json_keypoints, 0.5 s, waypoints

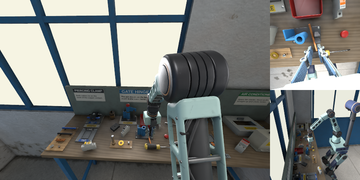R 450 23 932, -1 0 -100, 11 -99 0, 20. Base. Camera 11 133 1505, 89 -2 -47, -2 -100 0
{"arm": {"points": [451.1, 23.3, 1052.4, 448.3, 42.9, 932.4, 452.7, 3.4, 932.4]}, "base": [0.0, 0.0, 0.000]}

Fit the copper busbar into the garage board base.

{"arm": {"points": [452.1, 22.1, 1013.3, 449.7, 42.0, 893.4, 454.2, 2.5, 893.3]}, "base": [-0.3, -0.3, 0.000]}
